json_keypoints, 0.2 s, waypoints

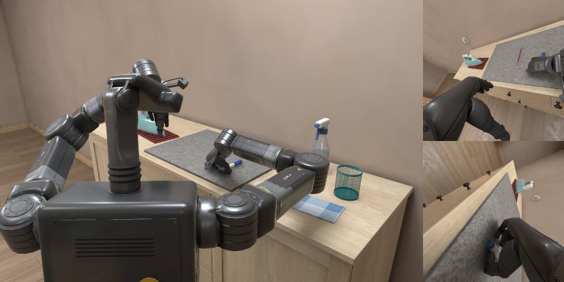R 635 -212 12, 35 -36 -86, 71 70 0, 20, tips 17 22 106, 17 72 108, 6 44 74, -10 40 66, -22 39 60. L 504 -9 236, 0 0 -100, -100 0 0, 96, tips 15 12 123, 21 -106 124, 4 -106 125, -13 -107 122, -28 -104 102. Camera -501 -185 566, 94 1 -35, 1 -100 -2
{"right": {"points": [592.5, -169.5, 116.0, 620.6, -226.5, 12.2, 649.3, -198.0, 12.3], "thumb": [16.5, 22.4, 106.4], "index": [16.6, 71.8, 107.6], "middle": [6.0, 43.7, 73.9], "ring": [-9.7, 40.3, 66.2], "little": [-21.6, 39.1, 59.8]}, "left": {"points": [504.1, -8.7, 356.3, 445.8, -8.6, 236.4, 561.8, -8.6, 236.2], "thumb": [15.1, 12.0, 123.1], "index": [21.1, -105.7, 124.2], "middle": [4.0, -106.2, 125.3], "ring": [-12.5, -106.9, 121.5], "little": [-28.1, -104.4, 102.2]}}

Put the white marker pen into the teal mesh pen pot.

{"right": {"points": [592.5, -169.6, 115.7, 620.6, -226.8, 12.0, 649.3, -198.3, 11.9], "thumb": [16.6, 23.3, 106.5], "index": [16.6, 70.8, 107.6], "middle": [6.0, 43.8, 73.9], "ring": [-9.7, 40.3, 66.3], "little": [-21.5, 39.1, 59.9]}, "left": {"points": [504.2, -8.8, 356.5, 446.0, -8.7, 236.6, 562.0, -8.6, 236.4]}}
